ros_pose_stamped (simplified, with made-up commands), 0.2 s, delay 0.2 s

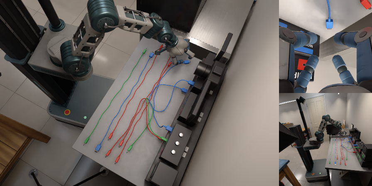R 669 177 110, 49 24 -84, 21 90 38, 49, tips 0 -34 157, 34 0 157, 0 33 157, -34 0 157. Base. Camera 588 -470 1035, -9 37 -93, 96 27 2
pose: {position: {x: 0.6685, y: 0.1772, z: 0.1097}, orientation: {x: 0.149, y: 0.947, z: 0.166, w: 0.233}}
gripper: {position: 0.0485}
thumb: {thumb_x: 0.0000, thumb_y: -0.0341, thumb_z: 0.1574}
index: {index_x: 0.0340, index_y: 0.0000, index_z: 0.1572}
middle: {middle_x: 0.0000, middle_y: 0.0334, middle_z: 0.1572}
ring: {ring_x: -0.0335, ring_y: 0.0000, ring_z: 0.1571}
base: {forward: 0.0000, left: 0.0000, turn_left: 0.000}

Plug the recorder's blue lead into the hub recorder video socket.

pose: {position: {x: 0.6680, y: 0.1789, z: 0.1098}, orientation: {x: 0.128, y: 0.953, z: 0.168, w: 0.219}}
gripper: {position: 0.0490}
thumb: {thumb_x: 0.0000, thumb_y: -0.0340, thumb_z: 0.1574}
index: {index_x: 0.0347, index_y: 0.0000, index_z: 0.1570}
middle: {middle_x: 0.0000, middle_y: 0.0337, middle_z: 0.1570}
ring: {ring_x: -0.0336, ring_y: 0.0000, ring_z: 0.1570}
base: {forward: 0.0001, left: 0.0000, turn_left: 0.000}
